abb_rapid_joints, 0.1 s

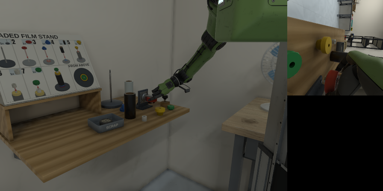R joints -37 62 46 62 -15, 261 -631 968, 75 -34 -57, 41 91 0, 36, tips 15 12 124, 15 80 125, 7 45 62, -10 43 55. Torso joints 886. Base. Camera 288 453 1257, 2 -97 -25, -100 -2 0
MoveAbsJ [-37.4,62.2,45.9,62.5,-14.8], vmax, fine, tool0;
g_MoveTo 36.1;
Set_thumb [14.9,11.6,124.4];
Set_index [15.1,80.0,125.5];
Set_middle [6.6,45.4,62.4];
Set_ring [-10.0,43.2,55.5];
Set_torso [886.5];
Set_base [0.0,0.0,0.0];

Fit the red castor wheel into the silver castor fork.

MoveAbsJ [-37.3,62.1,45.9,62.4,-14.8], vmax, fine, tool0;
g_MoveTo 39.0;
Set_thumb [14.9,9.1,124.4];
Set_index [15.1,82.5,125.5];
Set_middle [6.6,45.4,62.3];
Set_ring [-9.9,43.3,55.4];
